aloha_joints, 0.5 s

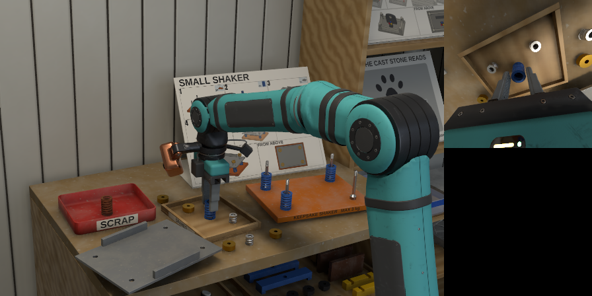R joints 12 10 98 0 72 -81, 734 -137 45, 0 0 -100, -93 36 0, 33. Camera -315 905 762, 65 -67 -36, -71 -71 3
[0.211, 0.166, 1.714, 0.005, 1.254, -1.412, 0.30]

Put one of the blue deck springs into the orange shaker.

[0.216, 0.160, 1.695, 0.003, 1.279, -1.416, 0.00]
